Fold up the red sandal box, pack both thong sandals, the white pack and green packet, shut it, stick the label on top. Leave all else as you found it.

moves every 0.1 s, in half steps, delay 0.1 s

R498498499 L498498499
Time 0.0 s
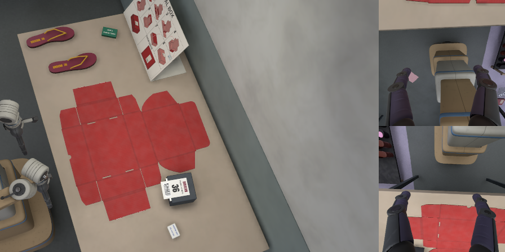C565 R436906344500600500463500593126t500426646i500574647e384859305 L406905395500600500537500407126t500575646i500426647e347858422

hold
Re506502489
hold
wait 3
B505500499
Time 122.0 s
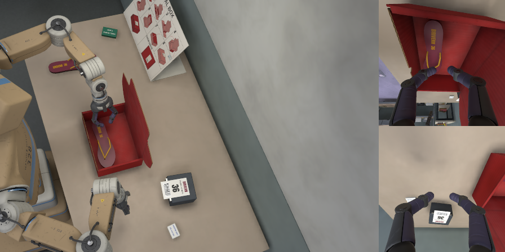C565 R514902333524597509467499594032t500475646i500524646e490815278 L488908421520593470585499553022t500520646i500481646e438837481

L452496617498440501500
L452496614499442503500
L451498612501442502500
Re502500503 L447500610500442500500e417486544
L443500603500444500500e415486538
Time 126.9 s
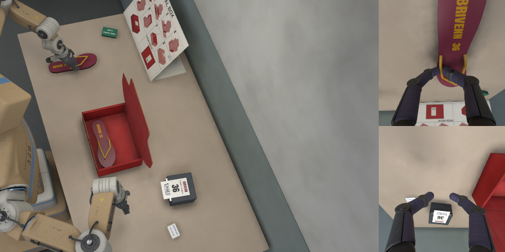C565 R514901334524597509467500594032t500475646i500524646e490815278 L448933498534593513464500593000t500508645i500492646e379845509

L493428497
L492416495t500477487i500534478
L494416494t500475485i500537475
Re501502502 L495416496e503470501
L495420496i500537474
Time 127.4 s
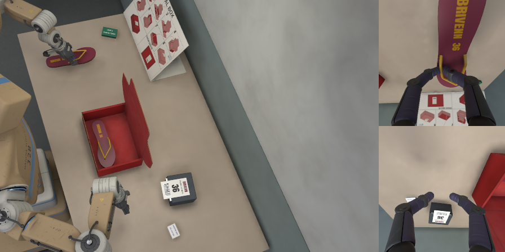C565 R514901334524597509467500594032t500475646i500524646e490815278 L447917497534593513464500593000t500508645i500492646e376841509

L496448498
L496480498
L499494498
hold
hold
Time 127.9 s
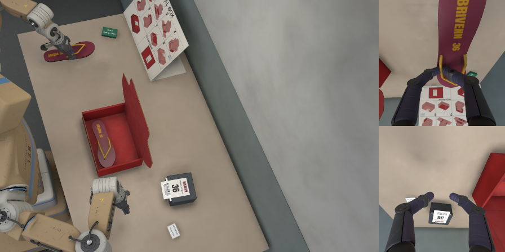C565 R514901334524597509467500594032t500475646i500524646e490815278 L446906497534593513463500593000t500508645i500492646e376837509

hold
L532492468500528500500
L565490439500556500500
L578492429501568502500
L575492425502568499500
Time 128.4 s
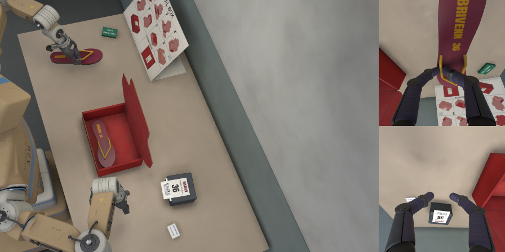C565 R514901334524597509467500594032t500475646i500524646e490815278 L456906489536593504490500599000t500508645i500492646e382836509

L568492421501568497500
L561492413500566500500e582490483
L555492405500568500500e586486475
L551494398502568499500
L544494395500566500500
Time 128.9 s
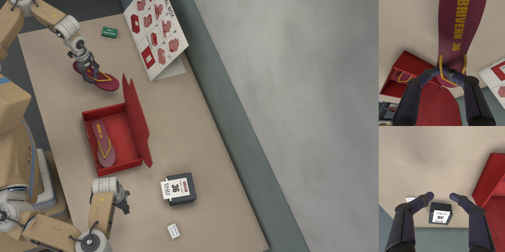C565 R514901334524597509467500594032t500475646i500524646e490815278 L474905465530594482552500585000t500508645i500492646e404834505

L542494392499566498500
L542496395499560498500
L541498397500552500500
L545498400502542499500
L545498404501530497500
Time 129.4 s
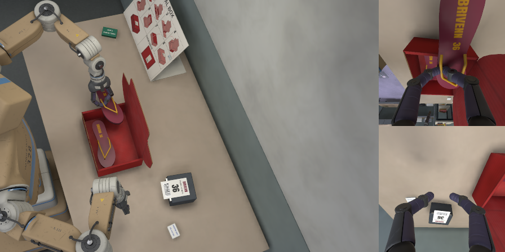C565 R514902333524597509467500594032t500475646i500524646e490815278 L486905436515594468590500544000t500508645i500492645e429833490

L546500406499518498500
L545504411499508498500
L547504415
L544502424
L526500452
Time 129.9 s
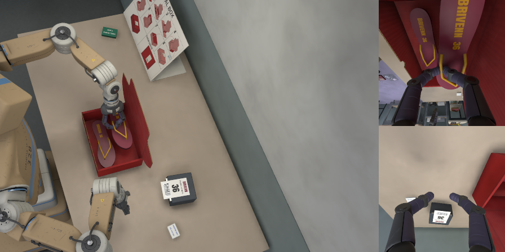C565 R514902333524597509467500594032t500475646i500524646e490815278 L499906411511593466594500533000t500508645i500492645e446833467

L506498484
L497496502
hold
hold
hold
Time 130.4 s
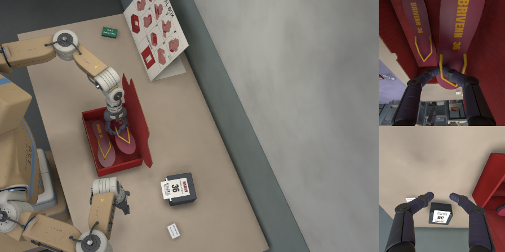C565 R514902333524597509466500594032t500475646i500524646e490815278 L502906407512593466594500533000t500508645i500492645e448833461

L495498503
hold
hold
hold
L497524502500498500500
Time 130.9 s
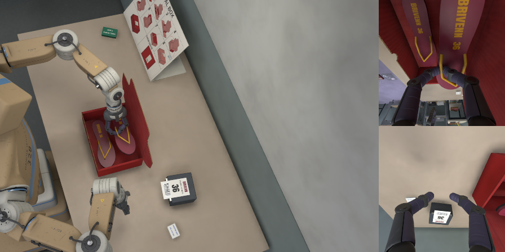C565 R514902333524597509467499594032t500475646i500524646e490815278 L501907407512593466594500533000t500508645i500492645e448833461

L498554504500494500500
L499564503500494500500
L499564503500494500500e500536493
L498558501501494497500e500532496
L496554500501494497500
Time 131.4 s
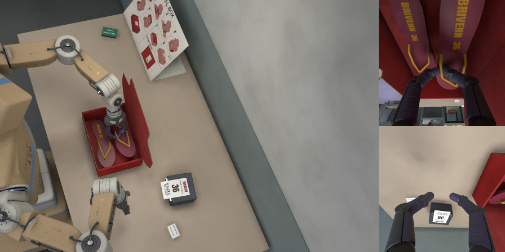C565 R514902333524597509467499594032t500475646i500524646e490815278 L502922407513593467593500538000t500508645i500492645e449841460

L496546500
L498536501t500481489i500529482
L498518501t500493497i500511495
L497504502t500501500i500499500
Lt500503500i500497500
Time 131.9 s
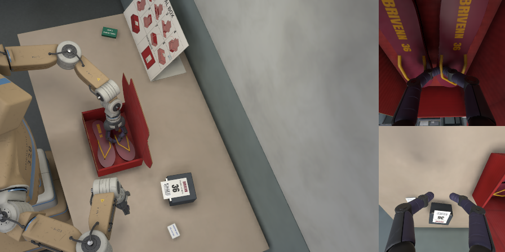C565 R514902333524597509467499594032t500475646i500524646e490815278 L502932407515593468592499539000t500508645i500492646e449848459

Lt500505500i500496500
Lt500509500i500492500
Li500492500
Lt500504501i500495501
hold
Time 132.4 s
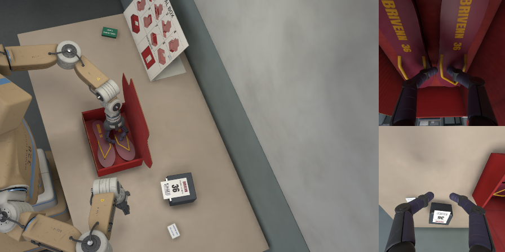C565 R514902333524597509467499594032t500475646i500524646e490815278 L502932407515593468592499540018t500518645i500483646e449848459

hold
hold
Li500498501
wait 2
L496466500i500498500
L494430502
L489404509500496500500
L482398524499490498500t500506500i500495500
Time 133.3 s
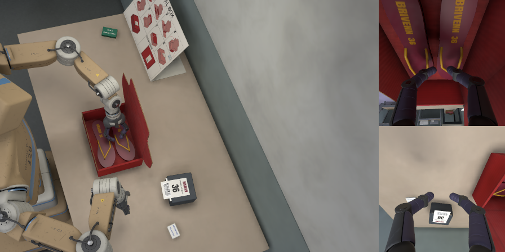C565 R514902333524597509467499594032t500475646i500524646e490815278 L501922408515593468592499540020t500518646i500481647e448844461

L472424556502472492500t500517500i500484500
L464460588502452484500t500528500i500473500
L459482610501438480500t500527500i500472500e434504600
L455492619503430479500t500518499e430502590
L454496620503428479500
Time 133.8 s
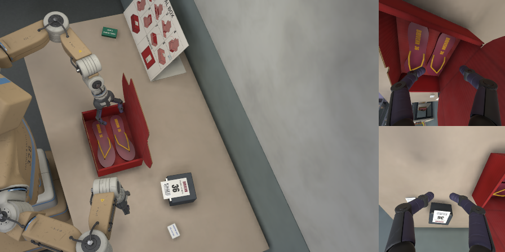C565 R514901333524597509466499594032t500475646i500524646e490815278 L494908429538590480568488572078t500549647i500454647e437837482

L458498615503430479500
L460498616503432479500e450496537
L462500615503432479500e466472524
L467500619503430479500e485456510
L474500619504430481500e500458496
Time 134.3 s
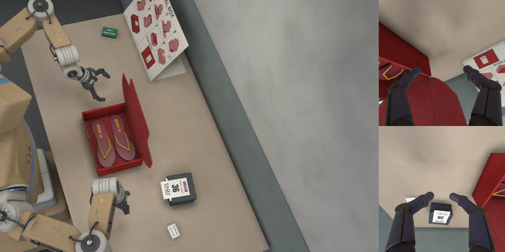C565 R514901333524597509467500594032t500475646i500524646e490815278 L484908462558580514506478597088t500553646i500448647e421835496

L482502623504430481500e506470491
L490504621504432481500e515480486
L496506624506432480500e522496483
L503504622506434480500e520512487
L504506624504434481500e520522490
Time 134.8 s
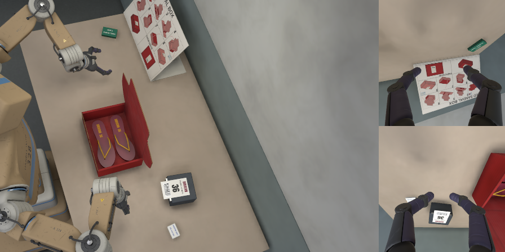C565 R514901333524597509467500594032t500475646i500524646e490815278 L481909497551568553443480580088t500553646i500448647e422828495

L505506625504434481500e521528489
L505506625504434481500e525530484
L506506624504436481500e527540483
L505506615504440481500e533542474
L504506607503444482500
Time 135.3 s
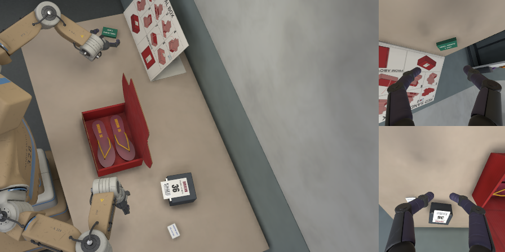C565 R514901333524597509467500594032t500475646i500524646e490815278 L482911532522559578405493532088t500553646i500448647e426836493

L503502574501460487500
L501500531501482494500
L499498503
hold
hold
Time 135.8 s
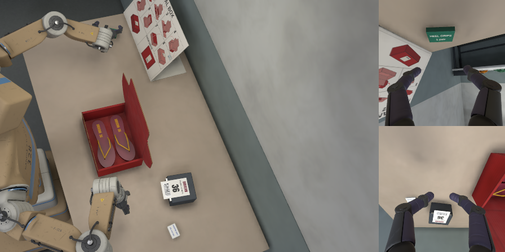C565 R514901333524597509467500594032t500475646i500524646e490815278 L482912545507557582400500509088t500553646i500448647e432842487

hold
hold
L500498496
hold
hold
L497502502
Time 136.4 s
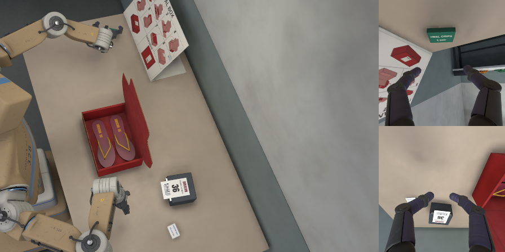C565 R514902333524597509467500594032t500475646i500524646e490815278 L482912544507557582400500509088t500553646i500448647e432842487

L499536520
L500574540
L502586544
L501580535
L500564519501502497500e511586447
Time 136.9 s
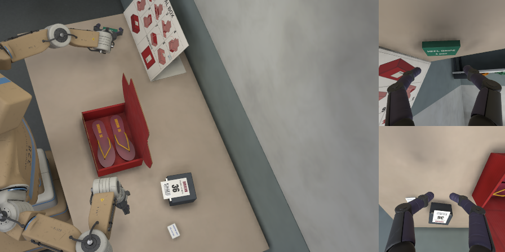C565 R514901334524597509467500594032t500475646i500524646e490815278 L483928553506557582400499508088t500553646i500448647e435854483

L500546504e508574445
L494526499e506548458
L489508498
hold
Lt500492500i500504499
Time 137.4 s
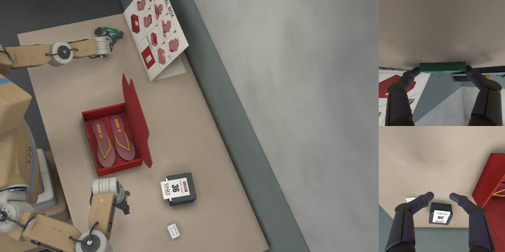C565 R514901333524597509467500594032t500475646i500524646e490815278 L483937555507557582400501509089t500553646i500448647e437869472

hold
Lt500494500i500505500
Li500506500
Li500506500
hold
Lt500497500i500506500
Lt500496500
Li500505500
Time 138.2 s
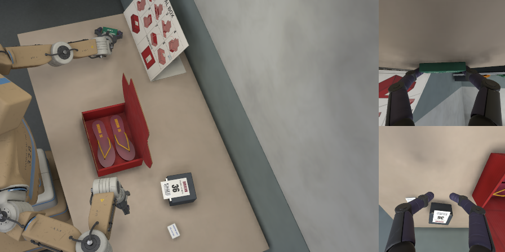C565 R514902333524597509467500594032t500475646i500524646e490815278 L483937555507557582400500509075t500548646i500456646e437869472

Lt500496500i500505500
Lt500495500i500505500
Lt500495500i500505500
Lt500498500i500503500
Lt500495500i500509500
Lt500493500i500511499
hold
Lt500491500i500511499
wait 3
L497472492
L495448489
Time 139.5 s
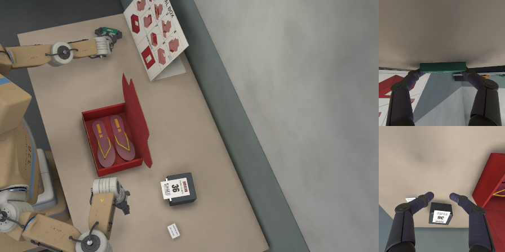C565 R514902333524597509467500594032t500475646i500524646e490815278 L484937554508557582400500509067t500544646i500460646e437869472

L486438490
L488426482498502501500
L490416473497504502500
L491418456492508503500
L487434439486514504500
